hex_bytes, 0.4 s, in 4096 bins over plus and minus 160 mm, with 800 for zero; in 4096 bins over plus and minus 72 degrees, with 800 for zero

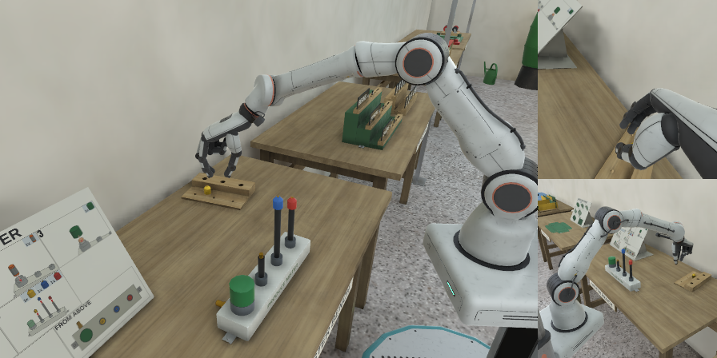R -148 550 1063, -7 100 -3, -100 -7 6, 30, tips 21 41 176, 34 93 178, 8 92 178, -14 57 94, -30 55 85. Base. Camera 697, 0 48 88, 100 -1 0

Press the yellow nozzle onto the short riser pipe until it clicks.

486A1AA337FF804809C72800800800800800800800800800800800800800800800800800800
